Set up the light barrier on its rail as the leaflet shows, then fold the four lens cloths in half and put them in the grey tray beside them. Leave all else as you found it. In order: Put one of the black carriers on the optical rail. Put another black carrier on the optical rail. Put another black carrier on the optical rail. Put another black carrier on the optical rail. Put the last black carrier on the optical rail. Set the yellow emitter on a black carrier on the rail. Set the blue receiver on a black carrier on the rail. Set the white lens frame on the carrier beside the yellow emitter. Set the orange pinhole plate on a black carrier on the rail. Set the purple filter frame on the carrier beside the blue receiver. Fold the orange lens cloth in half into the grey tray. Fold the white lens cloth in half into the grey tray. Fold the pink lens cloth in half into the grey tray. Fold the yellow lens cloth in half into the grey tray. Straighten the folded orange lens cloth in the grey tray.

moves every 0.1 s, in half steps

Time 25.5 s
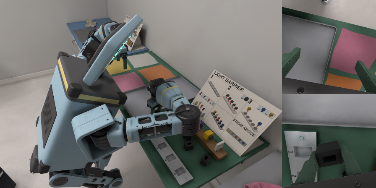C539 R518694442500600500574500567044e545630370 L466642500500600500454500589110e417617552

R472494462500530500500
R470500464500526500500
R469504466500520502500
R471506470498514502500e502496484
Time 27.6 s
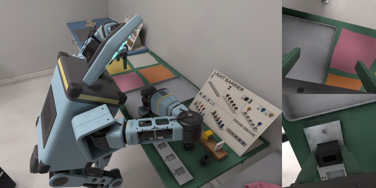C539 R508700430500600500588500547044e546632364 L466642500500600500454500589110e417617552

R500510498
R500510500
R500508500
R500508500
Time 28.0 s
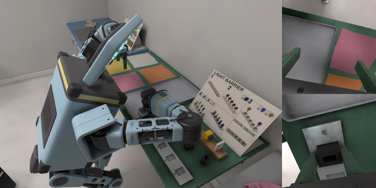C539 R508702430500600500588500547044e546634364 L466642500500600500454500589110e417617552

R500510500
R500510500
R500500500
hold
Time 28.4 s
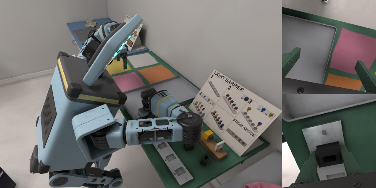C539 R508702430500600500588500547044e546634364 L466642500500600500454500589110e417617552

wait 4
R500502500
R500506500
R500510500
hold
hold
R500512500
hold
hold
R500510500
hold
hold
hold
R500508500
R500506500
R500502500
R500500500
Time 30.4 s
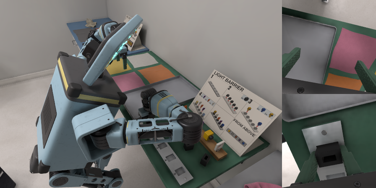C539 R508702430500600500588500547044e546634364 L466642500500600500454500589110e417617552

hold
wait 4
R500496500
R500494500
hold
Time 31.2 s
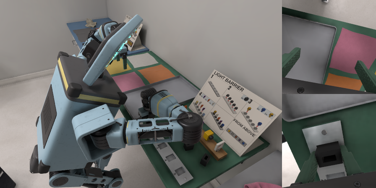C539 R508702430500600500588500547044e546634364 L466642500500600500454500589110e417617552

hold
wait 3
R500504500500500500490
R500512500
R500518500
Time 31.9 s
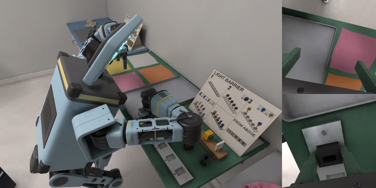C539 R508702430500600500588500547044e546634364 L466642500500600500454500589110e417617552

R500520500
R500522498
hold
R500524498
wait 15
R500516498
